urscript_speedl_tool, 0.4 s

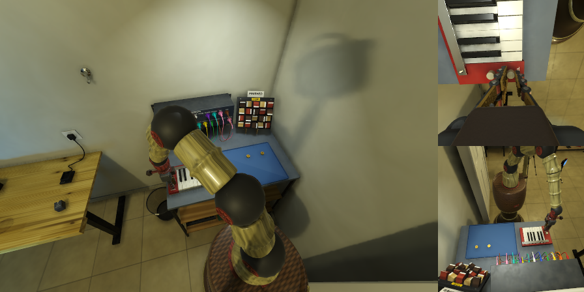R -277 897 452, 1 100 0, 25 0 -97, 18. Base. Camera 960, 0 76 64, 100 0 0

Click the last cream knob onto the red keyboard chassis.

speedl(in_tool([0.002, 0.003, 0.021, 0.01, 0.00, 0.00]), a=5)
rq_move(239)
set_base([0.000, 0.000, 0.000])
